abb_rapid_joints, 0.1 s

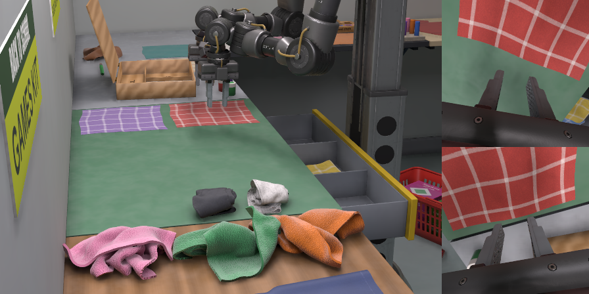R joints -1 10 -25 108 37 -102 -101, 384 -224 873, 5 0 -100, 100 0 5, 36. L joints 11 1 -53 96 34 -102 -62, 377 30 875, 5 1 -100, -99 -15 -5, 35. Torso joints 932. Base. Camera 625 1937 1437, -13 -93 -34, -99 14 -1
T_ROB_R: MoveAbsJ [-1.2,9.9,-24.9,107.7,37.1,-102.0,-100.8], vmax, fine, tool0;
T_ROB_R: g_MoveTo 35.5;
T_ROB_L: MoveAbsJ [10.7,1.0,-53.5,95.7,34.3,-102.2,-62.2], vmax, fine, tool0;
T_ROB_L: g_MoveTo 34.6;
Set_torso [932.5];
Set_base [0.0,0.0,0.0];

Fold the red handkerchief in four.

T_ROB_R: MoveAbsJ [0.6,8.6,-26.1,106.0,35.8,-102.0,-101.2], vmax, fine, tool0;
T_ROB_L: MoveAbsJ [10.7,1.0,-53.4,95.7,34.3,-102.2,-62.2], vmax, fine, tool0;
Set_base [-0.7,0.0,-1.9];
